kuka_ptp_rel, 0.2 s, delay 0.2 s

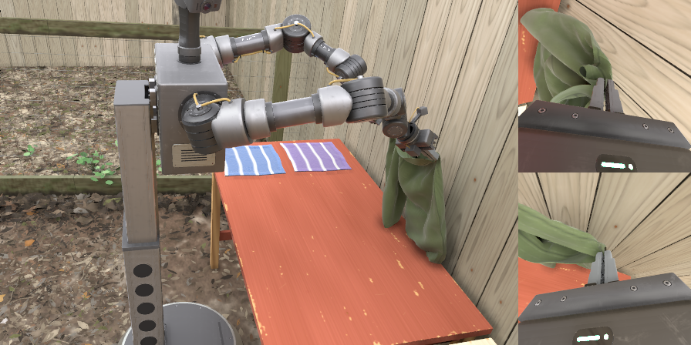R joints 109 17 -124 79 -40 -24 -67, 793 -178 432, 80 1 -60, 37 -79 48, 3. L joints 108 2 -123 69 -47 -22 89, 791 72 431, 80 1 -60, 57 34 75, 6. Torso joints 908. Base. Camera -55 -1252 1085, 22 82 -52, 97 -22 7

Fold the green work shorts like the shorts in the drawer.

R: PTP_REL {A1 -1.63, A2 1.13, A3 -0.13, A4 5.08, A5 -1.96, A6 -0.69, A7 3.28}
R: GRIP(2.6)
L: PTP_REL {A1 -1.35, A2 0.27, A3 -0.38, A4 4.71, A5 -2.09, A6 0.65, A7 4.09}
L: GRIP(6.9)
SET_torso({t1 0.9})
